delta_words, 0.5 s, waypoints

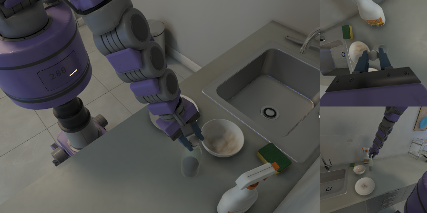R 67 572 329, 44 89 -14, -75 27 -61, 32. Camera 1556, -3 78 62, 100 4 0

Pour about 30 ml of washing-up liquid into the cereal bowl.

R down 2 tipaway 1 open 16
